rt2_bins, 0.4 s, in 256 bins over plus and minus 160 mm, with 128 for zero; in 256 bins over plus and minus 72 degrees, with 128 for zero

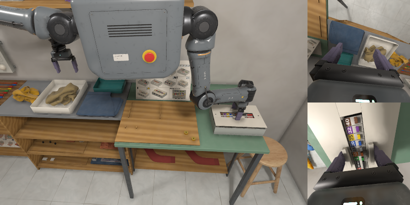R 188 -584 97, 1 0 -100, 100 -10 1, 83. L 310 436 378, 0 0 -100, 0 100 0, 94. Base. Camera -668 -65 926, 77 0 -64, -2 -100 -3

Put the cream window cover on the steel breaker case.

0 128 128 116 128 128 128 56 128 128 128 128 128 128 0 128 128 128
